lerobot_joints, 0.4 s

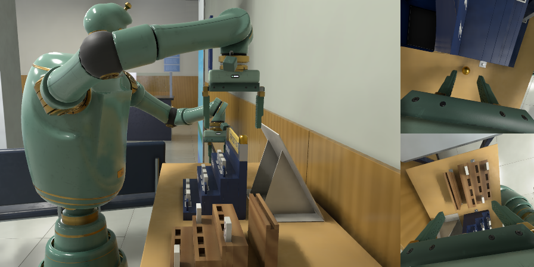R joints 124 47 -100 80 -119 125 -112, 548 -324 324, 0 0 -100, -98 -18 0, 108. L joints 50 50 -41 110 110 -117 3, 469 254 88, 3 -21 -98, -98 -17 0, 47. Torso joints 282. Base. Camera 580 -1152 441, -13 98 -17, 99 13 1
{"right_j1.pos": 124.2, "right_j2.pos": 47.4, "right_j3.pos": -100.2, "right_j4.pos": 80.2, "right_j5.pos": -119.5, "right_j6.pos": 125.4, "right_j7.pos": -111.6, "right_grip.pos": 98, "left_j1.pos": 50.1, "left_j2.pos": 50.1, "left_j3.pos": -41.5, "left_j4.pos": 109.6, "left_j5.pos": 110.3, "left_j6.pos": -116.9, "left_j7.pos": 3.2, "left_grip.pos": 43, "t1.pos": 281.7, "forward.pos": 0.0, "left.pos": 0.0, "turn_left.pos": 0.0}

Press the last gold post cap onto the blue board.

{"right_j1.pos": 124.1, "right_j2.pos": 47.4, "right_j3.pos": -100.2, "right_j4.pos": 80.2, "right_j5.pos": -119.5, "right_j6.pos": 125.4, "right_j7.pos": -111.6, "right_grip.pos": 98, "left_j1.pos": 45.6, "left_j2.pos": 48.6, "left_j3.pos": -40.8, "left_j4.pos": 107.6, "left_j5.pos": 104.0, "left_j6.pos": -112.8, "left_j7.pos": -1.3, "left_grip.pos": 43, "t1.pos": 281.8, "forward.pos": 0.1, "left.pos": 0.2, "turn_left.pos": 0.0}
